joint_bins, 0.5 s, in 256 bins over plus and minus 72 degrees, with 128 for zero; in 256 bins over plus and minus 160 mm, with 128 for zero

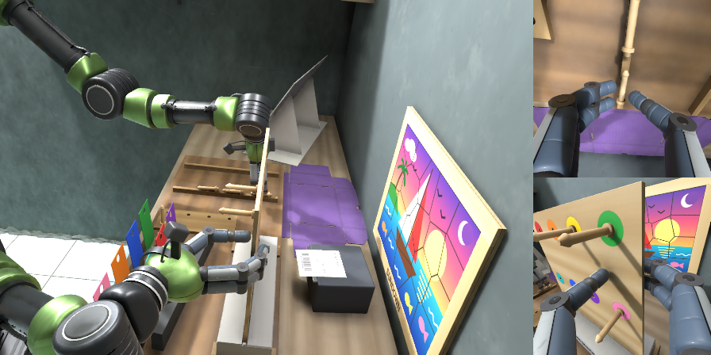R joints 41 20 87 94 -105 17, 636 -394 228, 91 41 0, 41 -91 0, 31, tips 0 -25 145, 12 24 147, -12 23 146. L joints -22 46 52 -41 -98 -81, 719 45 63, 14 -2 -99, 17 99 0, 15, tips 0 17 145, 12 -15 146, -12 -16 146. Torso joints 586. Base. Camera 565 -845 614, 16 85 -50, 99 -13 9

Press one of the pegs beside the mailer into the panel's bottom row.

128 128 128 128 128 128 61 128 128 128 128 128 128 128 128 128 128 128 124 128 132 129 29 128 128 128 128 127 128 128 129 128 128 128 128 128
